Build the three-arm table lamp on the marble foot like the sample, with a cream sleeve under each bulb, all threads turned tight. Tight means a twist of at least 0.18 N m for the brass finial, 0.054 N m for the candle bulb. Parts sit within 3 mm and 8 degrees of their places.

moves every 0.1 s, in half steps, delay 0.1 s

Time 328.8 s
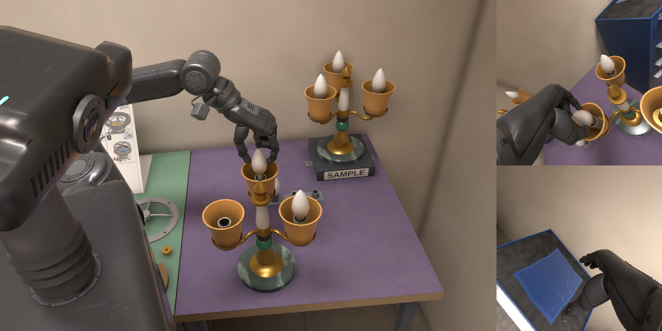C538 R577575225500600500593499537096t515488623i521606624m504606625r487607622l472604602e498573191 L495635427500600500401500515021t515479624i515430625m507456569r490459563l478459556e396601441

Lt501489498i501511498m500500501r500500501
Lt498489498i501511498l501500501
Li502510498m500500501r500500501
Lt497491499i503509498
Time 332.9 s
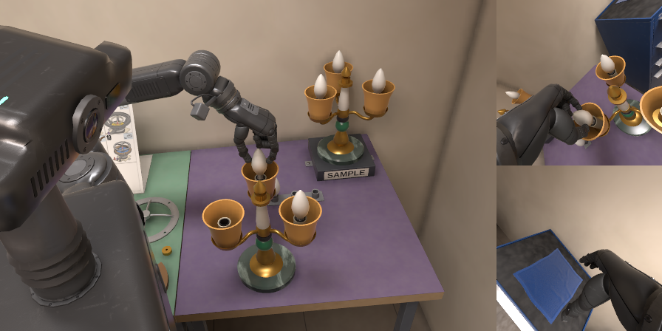C538 R577575225500600500593499537096t515488623i521606624m504606625r487607622l472604602e498573191 L495635427500600500401500514016t515475624i515433625m507456571r490459565l479459558e396601441

Lt498491499i502510498
Lt497491499i503510498
Lt496490499i504510498
Lt496489498i505511497
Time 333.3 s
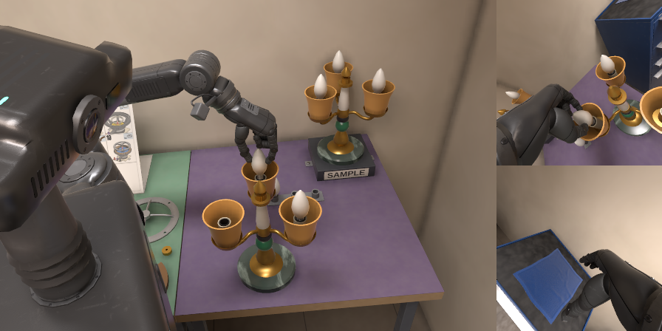C538 R577575225500600500593499537096t515488623i521606624m504606625r487607622l472604602e498573191 L495635427500600500401500514014t512474624i517434625m507456571r490459565l479459558e396601441

Lt495488498i505512497
Lt496487498i504512497
Lt498487499i503512498
Lt500487499i501512498
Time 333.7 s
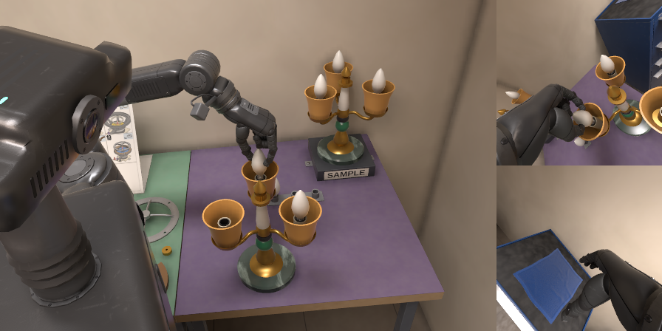C538 R577575225500600500593499537096t515488623i521606624m504606625r487607622l472604602e498573191 L495635427500600500401500514009t503471624i526438625m507456571r490459565l479459558e396601441

Lt497497500i503503500
Lt496500500i504500500
Lt496502500i504498500
Lt499503500i500496500
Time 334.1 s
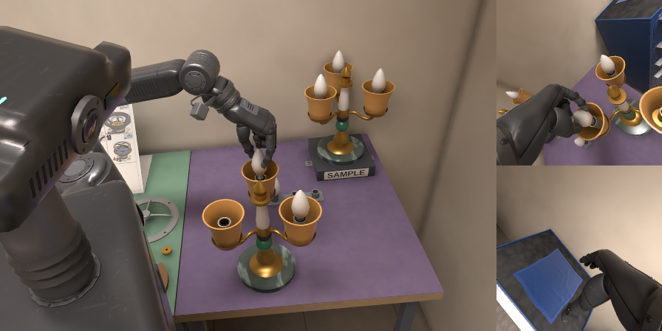C538 R577575225500600500593499537096t515488623i521606624m504606625r487607622l472604602e498573191 L495635427500600500401500514006t498469624i531440626m507456571r490459565l479459558e396601441

Lt506507500i494493500
Lt513508500i487492500
Lt515507500i485494500
Lt511502499i489499499
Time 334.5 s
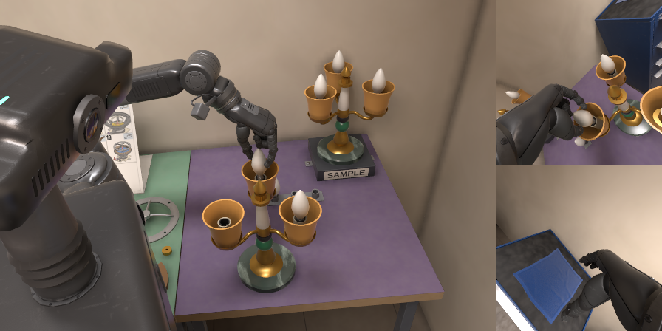C538 R577575225500600500593499537096t515488623i521606624m504606625r487607622l472604602e498573191 L495635427500600500401500514017t506476624i523432626m507456571r490459565l479459558e396601441

Lt506496499i495505499
Lt503490498i500510498
Lt501489498i501510498
Lt499491498i502509498
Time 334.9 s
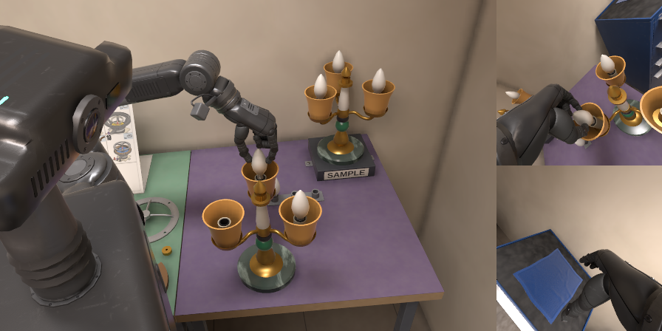C538 R577575225500600500593499537096t515488623i521606624m504606625r487607622l472604602e498573191 L495635427500600500401500514014t515474624i515434625m507456571r490459565l479459558e396601441

Lt498491499
Lt497491499i504509498
Lt496490499i505510498
L502502502t495489498i505511497
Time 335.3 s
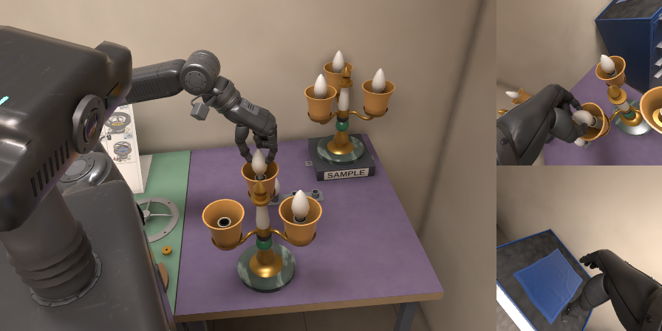C538 R577575225500600500593499537096t515488623i521606624m504606625r487607622l472604602e498573191 L495635427500600500401500514013t511473624i518435625m507456571r490459565l479459558e396601441

Lt496488498i505511497
Lt497488499i503511498
Lt499488499i502511498
Lt501489499i500510498
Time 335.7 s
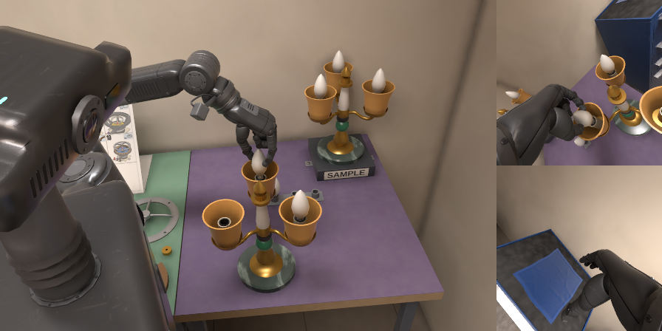C538 R577575225500600500593499537096t515488623i521606624m504606625r487607622l472604602e498573191 L495635427500600500401500514006t502469624i527440625m507456571r490459565l479459558e396601441

Lt496499500i503500500
Lt495503500i504497500
Lt497504500i503496500
Lt503507500i498493500
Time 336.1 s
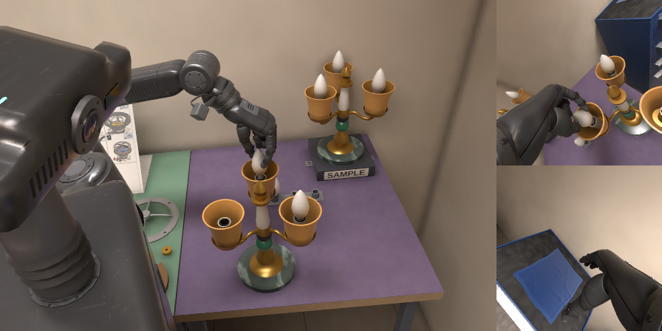C538 R577575225500600500593499537096t515488623i521606624m504606625r487607622l472604602e498573191 L495635427500600500401500514006t497469624i531440625m507456571r490459565l479459558e396601441

Lt511508500i490492500
Lt515508500i485493500
Lt513504500i487497500
Lt508498499i493502499
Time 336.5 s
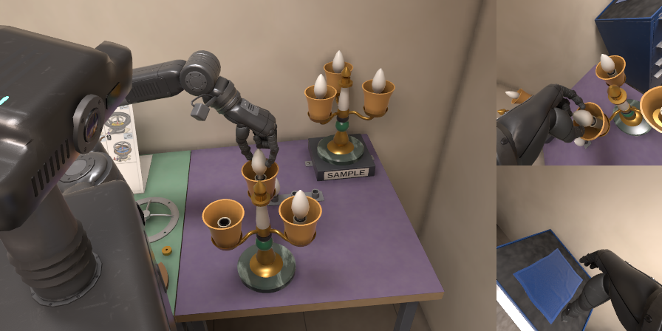C538 R577575225500600500593499537096t515488623i521606624m504606625r487607622l472604602e498573191 L495636427500600500401500514019t509477624i520431625m507456571r490459565l479459558e396601441

Lt504492499i498508499
Lt502489498i501511498
Lt499490499i501510499
Lt498491498i502509498
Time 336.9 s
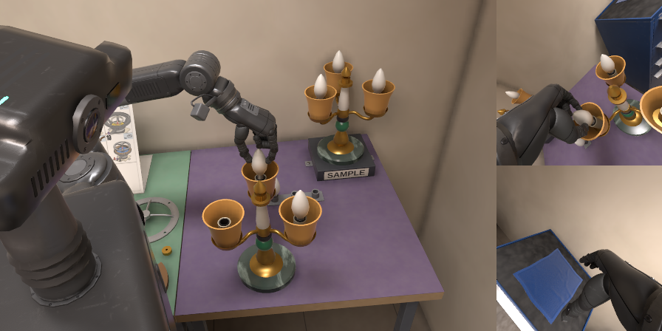C538 R577575225500600500593499537096t515488623i521606624m504606625r487607622l472604602e498573191 L495635427500600500401500514014t514474624i515434625m507456571r490459565l479459558e396601441

Lt497491498i503509498
Lt496490498i504510497
Lt496489498i505510497
Lt496488499i505511498
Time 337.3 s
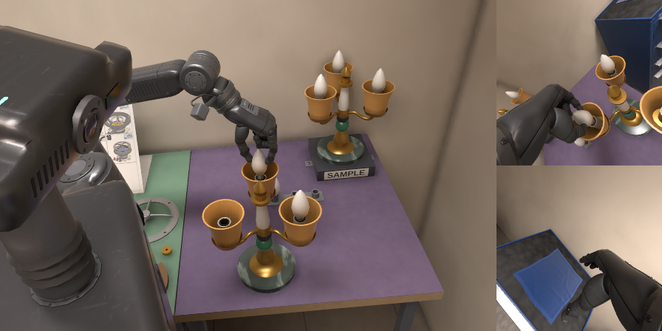C538 R577575225500600500593499537096t515488623i521606624m504606625r487607622l472604602e498573191 L495635427500600500401500514013t509474624i519435625m507456571r490459565l479459558e396601441

Lt497487499i505511498
Lt498486499i503512498
hold
Lt498497500i503502500
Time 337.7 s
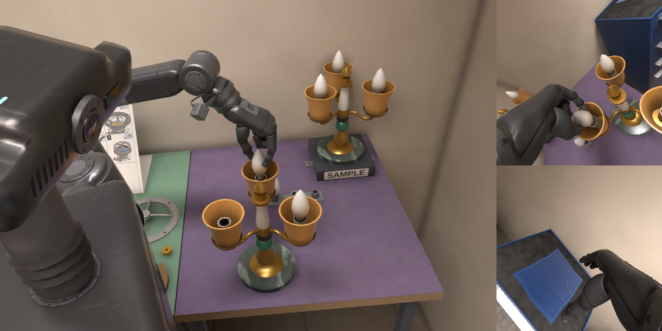C538 R577575225500600500593499537096t515488623i521606624m504606625r487607622l472604602e498573191 L495635427500600500401500514006t500469624i528440625m507456571r490459565l479459558e396601441

Lt497501500i504498500
Lt497502500i504497500
Lt501504500i500495500
Lt508507500i493492500
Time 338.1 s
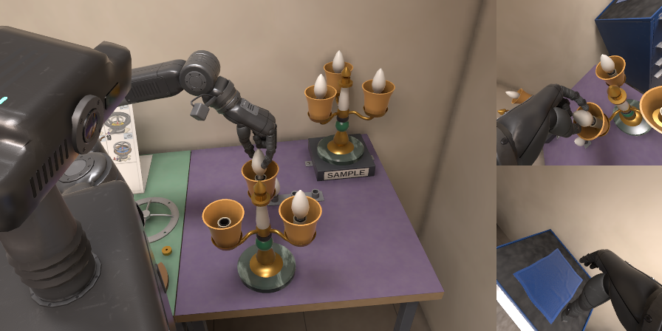C538 R577575225500600500593499537096t515488623i521606624m504606625r487607622l472604602e498573191 L495636427500600500401500514007t497470624i532439625m507456571r490459565l479459558e396601441

Lt514508500i486492500
Lt515507500i486494500
Lt510501499i491500499
Lt505494499i496506499
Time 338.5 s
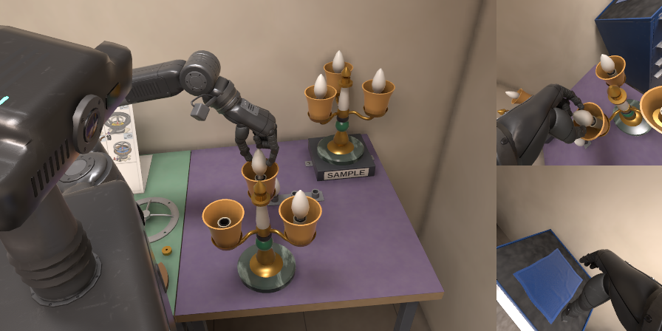C538 R577575225500600500593499537096t515488623i521606624m504606625r487607622l472604602e498573191 L495636427500600500401500514020t512478624i518430625m507456571r490459565l479459558e396601441

Lt502489498i500511498
Lt499490498i501511498
hold
Lt497491499i502510498
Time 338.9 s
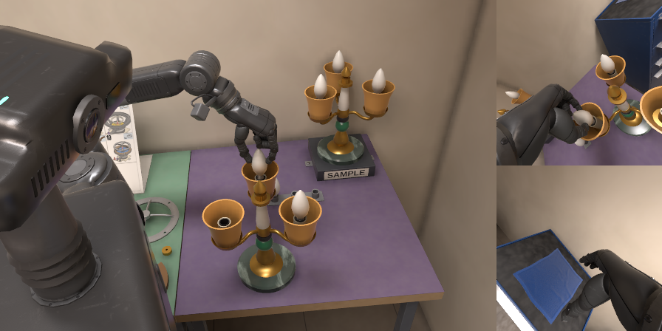C538 R577575225500600500593499537096t515488623i521606624m504606625r487607622l472604602e498573191 L495636427500600500401500514015t514474624i516433625m507456571r490459565l479459558e396601441

Lt496490499i504511498
Lt495489499i505511498
Lt495488498i505512497
Lt496487498i505513497
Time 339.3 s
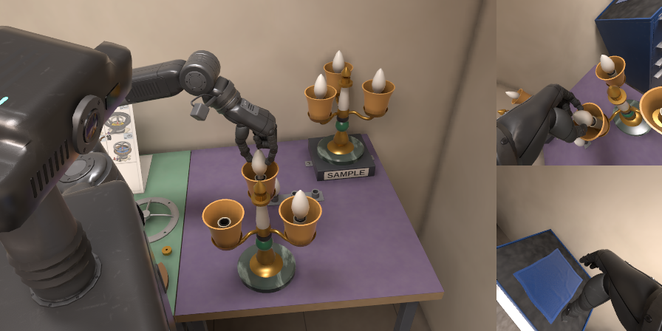C538 R577575225500600500593499537096t515488623i521606624m504606625r487607622l472604602e498573191 L495635427500600500401500514014t508474624i521435626m507456571r490459565l479459558e396601441

Lt497486498i503513497
Li501513498
Lt497496500i502504500
Lt497499500i503501499
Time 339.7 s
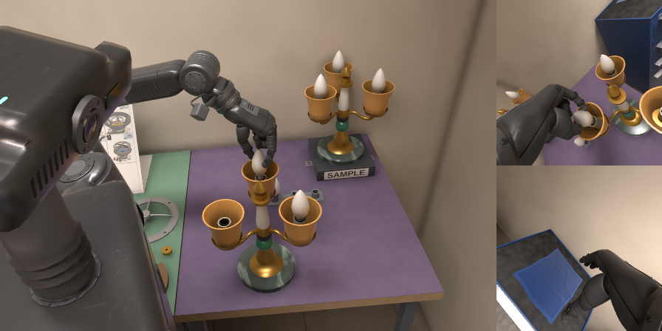C538 R577575225500600500593499537096t515488623i521606624m504606625r487607622l472604602e498573191 L495635427500600500401500514006t500469624i529440626m507456571r490459565l479459558e396601441

Lt496501500i504498499
Lt499503500i502497499
L502502502t505506500i496493500
Lt513508500i489492500
